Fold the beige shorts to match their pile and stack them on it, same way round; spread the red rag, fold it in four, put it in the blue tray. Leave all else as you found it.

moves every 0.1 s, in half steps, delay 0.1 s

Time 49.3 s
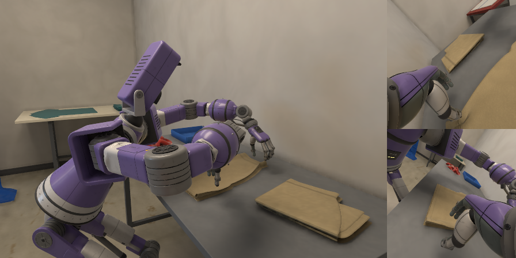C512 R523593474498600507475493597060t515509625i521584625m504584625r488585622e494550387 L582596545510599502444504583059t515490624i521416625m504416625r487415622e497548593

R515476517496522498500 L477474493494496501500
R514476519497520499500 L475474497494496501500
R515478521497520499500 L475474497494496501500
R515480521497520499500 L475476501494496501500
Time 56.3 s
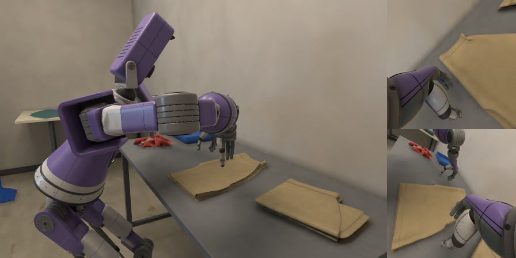C512 R533580488500600500519500598060t515509625i521584625m504584625r488585622e499522398 L519597575477597499410478462059t515490624i521416625m504416625r487415622e450544617

L511490460502490485500e529510494
L510486463502492485500e528510492
L510486468503494486500e528508492
L510486470502494487500e526502493
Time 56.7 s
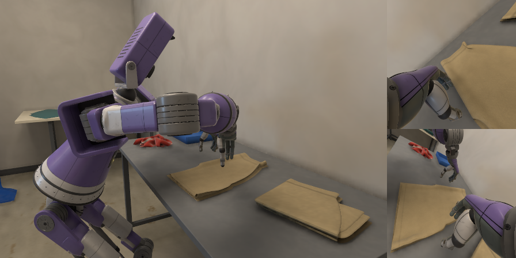C512 R533580488500600500519500598060t515509625i521584625m504584625r488585622e499522398 L522595567488599499411489455059t515490624i521416625m504416625r487415622e456546615

L509488476502494487500e524500492
L508488479500496488500e519500493
L506490482499498491500e516500492
L503490486500498493500e515498493
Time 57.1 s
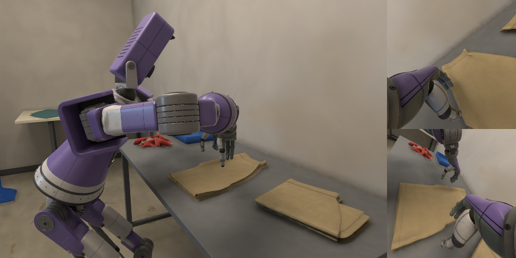C512 R533581488500600500519500598060t515509625i521584625m504584625r488585622e499522398 L523592562496600500412496452059t515490624i521416625m504416625r487415622e461547614

L504492491501498494500e513498494
hold
L501498497
hold
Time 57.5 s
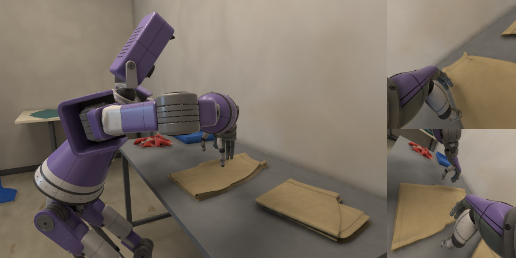C512 R533581488500600500519500598060t515509625i521584625m504584625r488585622e499522398 L524591560500600500413500451059t515490624i521416625m504416625r487415622e463546613

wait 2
R503500508500504500500t500497500i500503500m500503500r500503500 L500504500t500503500i500497500m500498500r500498500
R507500515500508500500 L497506499
R509502522500512500500 L496508498
R510502524500514500500 L496508498500498500500
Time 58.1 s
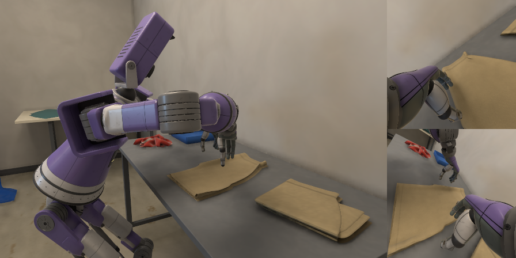C512 R534581489500600500521500598064t515508625i521586625m504586625r488587622e499521399 L524591560500600500413500451063t515492624i521414625m504414625r487414622e463547613

R512502528500516500500 L495510496
R513504529500518500500 L495510496
R513506532500518500500e514478534 L495510496
R513508532500520500500e513476537 L495512496
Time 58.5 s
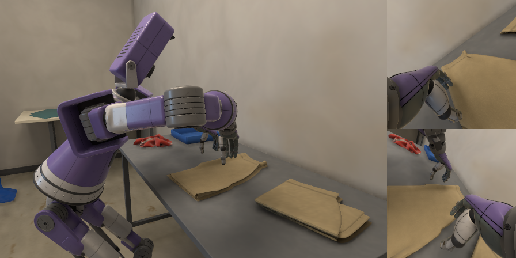C512 R536581495500600500532500595065t515507625i521587625m504587625r488587622e502519404 L523593559500600500413500451065t515493624i521413625m504414625r487413622e463548613

R513510532499520498500e514486534 L495514496500498500500
R513514532499522498500e515492535 L495514496
R515516531500522500500e515492540 L495514496
R513518529500524500500 L493516497500498500500
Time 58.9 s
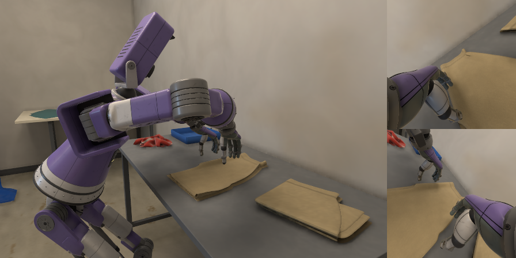C512 R540584502500600499548501588065t515507625i521587625m504587625r488587622e505516412 L522596558500600500414500450065t515493624i521413625m504414625r487413622e464549612

R512518528502524499500 L495516496
R512520528501524497500 L495516496
R510522524500524500500 L496516498
R509526522500524500500 L496516498500498500500
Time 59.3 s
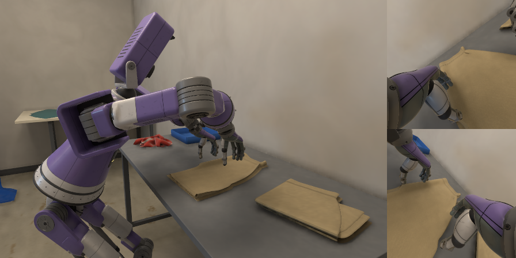C512 R542587507500600500560500580065t515507625i521587625m504587625r488587622e508516419 L521599558500600500414500449065t515493624i521413625m504414625r487413622e464550612

R509528518500524500500 L496516498
R508526514499524498500 L498516497
R506528513500524500500 L498516497
R505528511500522500500 L496516498
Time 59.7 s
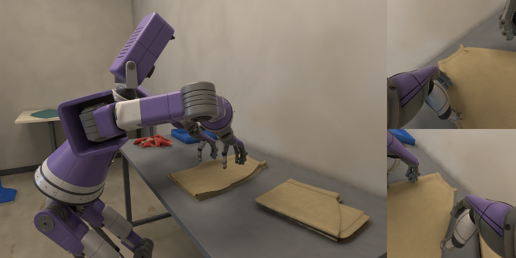C512 R544594512500600499575501566065t515507625i521587625m504587625r488587622e511519425 L520603557500600500414500448065t515493624i521413625m504414625r487413622e464552612

R504528507500522500500e508514524 L497514499
R503528505499520498500 L499514498
R502530503499516498500 L499514498
R501530502500510500500 L499514498
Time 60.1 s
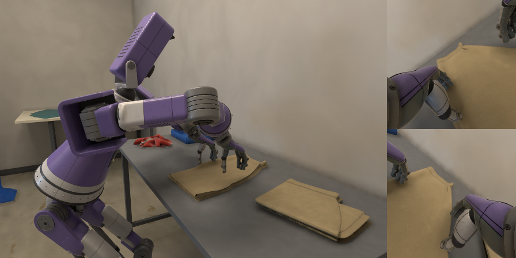C512 R545600513500600499584501554065t515507625i521587625m504587625r488587622e512522430 L520606557500600500414500448065t515493624i521413625m504414625r487413622e464553611

R503532501 L500510500
R500536500 L500508500
R500534500 L500508500
R500528500 L499508498
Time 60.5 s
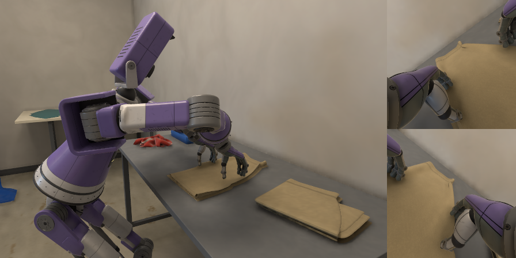C512 R545607513499600499586501552065t515507625i521587625m504587625r488587622e513528432 L520608557500600500414500448065t515493624i521413625m504414625r487413622e464554611

R500516500
hold
R500502500
hold
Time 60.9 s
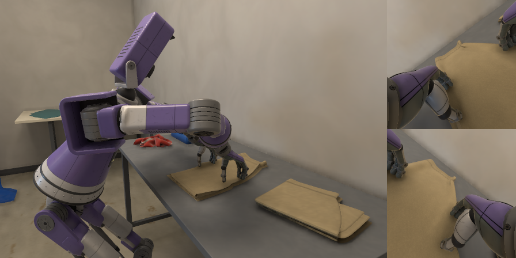C512 R545609514500600500586501552065t515507625i521587625m504587625r488587622e514531432 L520609556500600500415500448065t515493624i521413625m504414625r487413622e464555611

hold
R500502500 L500504500
R500504500 L500506500
R500508500 L500508500
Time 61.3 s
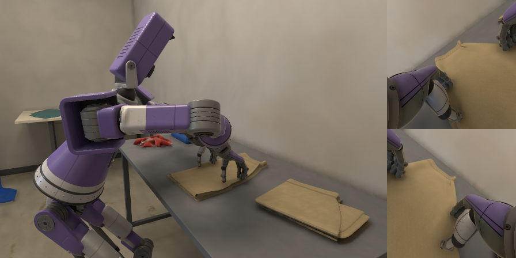C512 R545610513500600500586501552065t515507625i521587625m504587625r488587622e514531432 L520609556500600500414500448065t515493624i521413625m504414625r487413622e464555611

R500508500 L500508500
R500508500 L500508500
R500508500 L500508500
R500508500 L500508500
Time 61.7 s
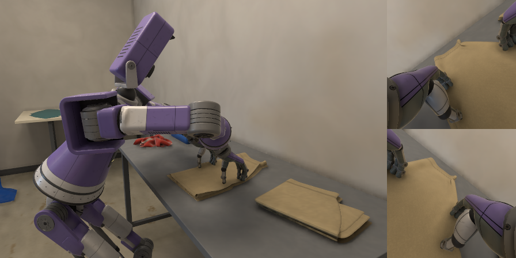C512 R545611513500600500586501552065t515507625i521587625m504587625r488587622e514532432 L520611557500600500414500448065t515493624i521413625m504414625r487413622e464555611

R500508500 L500508500
R500508500
hold
Rt500501500
L500506500m500499500
hold
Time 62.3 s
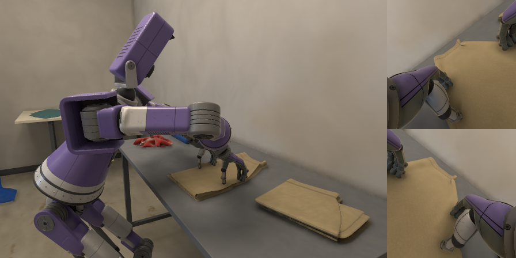C512 R545612514500600500586500552065t515506625i521587625m504587625r488587622e514533432 L520612556500600501414501448065t515493624i521413625m504414625r488413621e464556610

R500508500i501500500 L499508503
Lm501499500
hold
L500506500
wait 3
